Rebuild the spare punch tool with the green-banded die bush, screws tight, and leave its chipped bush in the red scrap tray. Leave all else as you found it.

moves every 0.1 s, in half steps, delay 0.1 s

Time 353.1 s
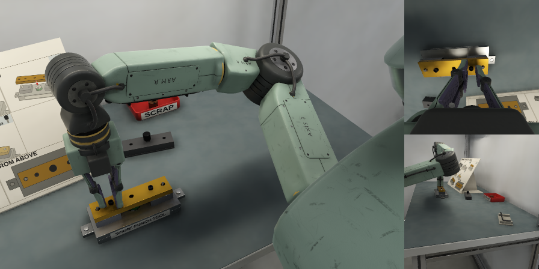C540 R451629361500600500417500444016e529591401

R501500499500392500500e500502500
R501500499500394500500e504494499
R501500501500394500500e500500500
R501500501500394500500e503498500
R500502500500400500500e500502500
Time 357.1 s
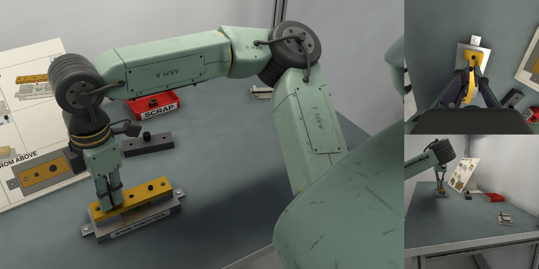C540 R451630361500600500439500579015e534578396

R500500500500494500500
R501498499500470500500
R500494497500442500500
R499496499500416500500e485538516
R500498500500400500500
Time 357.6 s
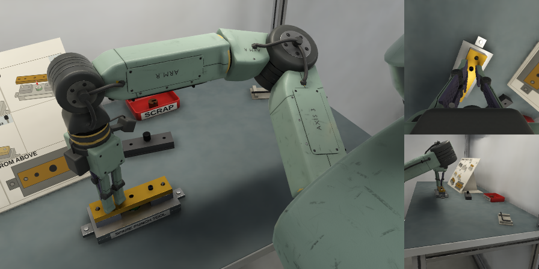C540 R451629361500600500418500557016e533581398

R500500500500394500500
R501500499501394499500
R501500499501392499500e489522506
R500500500500394500500e496508501
R500500500500394500500e501496499
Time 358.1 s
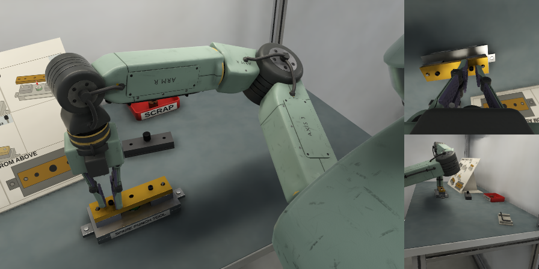C540 R451629361500600500408500462016e529591401

R500500500500394500500e500500500
R500500500499394499500e500500500
R500500500499394499500e499504501
R500500500500396500500e500500500
R500502500500396500500e504494499
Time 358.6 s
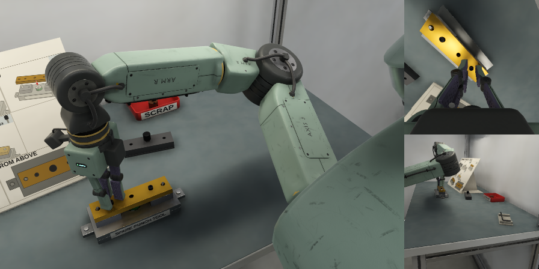C540 R451629361500600500482500402016e529591401

R501504501500406500500e504494499
R501506501500426500500
R500504500500458500500
R500502500500486500484
hold
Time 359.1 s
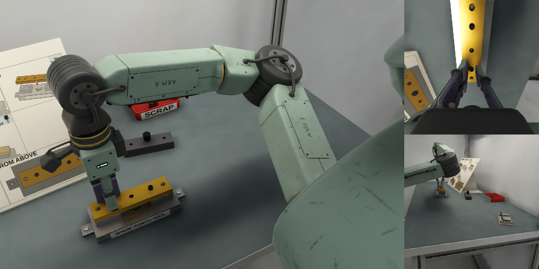C540 R451630361500600500545500411016e529592402

hold
hold
hold
hold
hold
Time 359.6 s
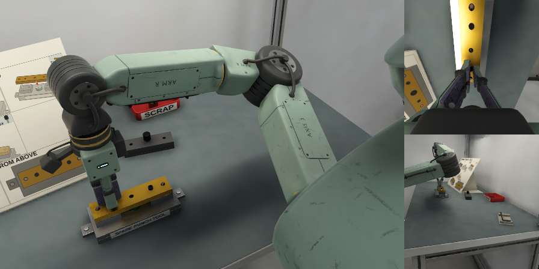C540 R451630361500600500545500411005e529592402

hold
R499500501500530500500
R500500500500564500500
R500500500501586501500
R500500500503600500500
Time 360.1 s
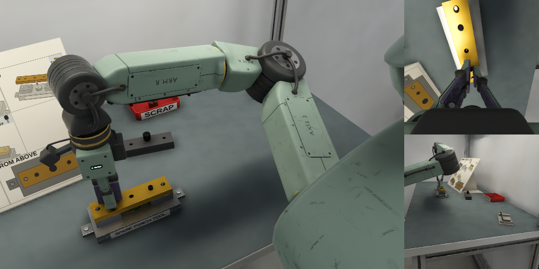C540 R451630361500600500507500400004e531587400

R499500501501606499500e508470489
R499500501500608500500e504484493
R499500501500608500500e501496499
R499500501500606500500e501496499
R499500501500608500500e499504501
